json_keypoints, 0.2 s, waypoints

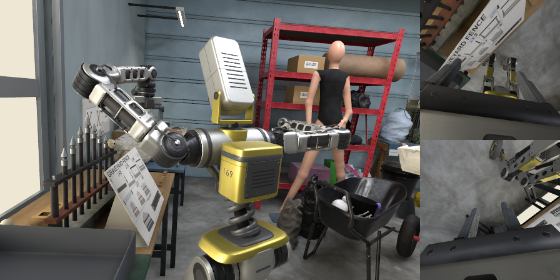R 234 -435 220, -3 32 -95, -55 78 28, 45. L 358 188 395, 0 0 -100, 0 -100 0, 110. Base. Camera -650 554 541, 82 -55 -17, -55 -83 7
{"right": {"points": [237.9, -472.7, 333.5, 251.8, -460.3, 210.6, 215.7, -409.3, 228.8]}, "left": {"points": [357.5, 187.7, 515.0, 357.6, 122.7, 395.0, 357.5, 252.7, 395.0]}, "base": [0.0, 0.0, 0.000]}

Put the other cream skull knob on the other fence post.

{"right": {"points": [237.9, -472.6, 333.4, 251.9, -460.3, 210.5, 215.8, -409.3, 228.8]}, "left": {"points": [361.2, 192.5, 520.0, 362.2, 147.0, 400.2, 362.1, 237.0, 399.8]}}
